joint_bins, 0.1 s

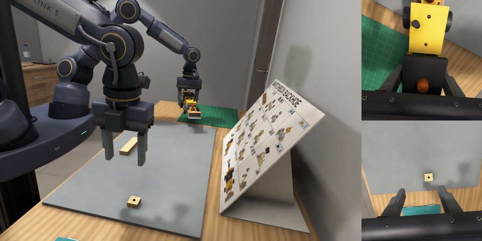R joints -3 29 -4 89 -18 63 97, 502 -247 131, -1 4 -100, 100 0 -1, 62. L joints -6 40 -35 78 3 61 89, 527 374 88, 0 0 -100, -93 -36 0, 68. Torso joints 463. Base. Camera 686 -622 369, -17 92 -35, 98 21 7

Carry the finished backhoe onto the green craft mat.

128 128 128 128 128 128 128 144 136 133 128 115 131 133 126 145 128 128 128 128
